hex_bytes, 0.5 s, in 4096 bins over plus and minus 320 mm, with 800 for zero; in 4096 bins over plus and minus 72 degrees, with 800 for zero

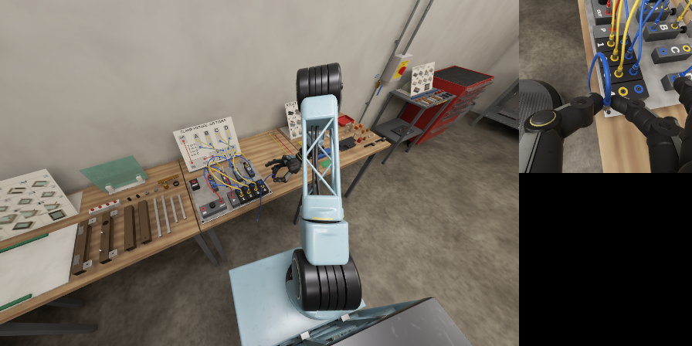R 96 802 669, -69 70 -18, -26 -1 97, 6, tips 0 -14 175, 30 94 176, 0 15 177, -30 94 176. Base. Head -17 49. Camera 1836, 0 75 66, 100 0 0

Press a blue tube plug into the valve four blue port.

85098E95B6D47F490BFFF800800800800800800800800800800800800800800800800800
